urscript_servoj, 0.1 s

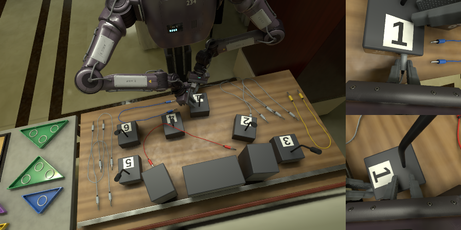R joints 72 37 -123 125 -22 -37 81, 282 6 80, 19 46 -87, 93 -37 0, 22. L joints 16 46 -112 124 49 -45 59, 189 26 38, 44 -39 -81, -12 -92 38, 13. Torso joints 826. Base. Camera 803 -126 976, -47 1 -88, 19 98 -9
servoj([1.2606, 0.6438, -2.1493, 2.1750, -0.3791, -0.6472, 1.4165]) # right
rq_move(204) # right
servoj([0.2878, 0.8078, -1.9615, 2.1560, 0.8570, -0.7931, 1.0356]) # left
rq_move(226) # left
set_torso([0.826])
set_base([0.000, 0.000, 0.0000])

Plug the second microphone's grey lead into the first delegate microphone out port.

servoj([1.3023, 0.6551, -2.1213, 2.2296, -0.4540, -0.6535, 1.4890]) # right
servoj([0.2742, 0.8057, -1.9736, 2.1597, 0.9149, -0.7768, 0.9912]) # left
rq_move(191) # left
